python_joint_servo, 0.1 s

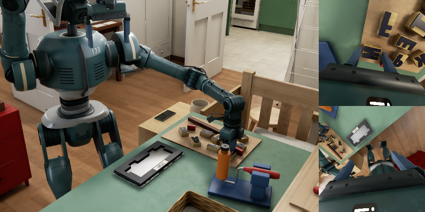R joints 155 -1 -115 66 -23 101 -122, 350 35 1329, 0 0 -100, 0 -100 0, 110. L joints 51 54 -45 72 65 -93 -144, 512 446 876, 1 0 -100, -46 89 0, 58. Torso joints 409. Base. Camera 1369 -326 1627, -79 42 -44, 47 88 1
right.servo_j([2.702, -0.012, -2.009, 1.150, -0.399, 1.766, -2.129])
right.gripper.move(0.110)
left.servo_j([0.894, 0.939, -0.790, 1.251, 1.141, -1.624, -2.519])
left.gripper.move(0.058)
torso.move(0.409)
base.move(0.000, 0.000, 0.000)

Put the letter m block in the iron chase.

left.servo_j([0.892, 0.937, -0.791, 1.247, 1.139, -1.620, -2.521])
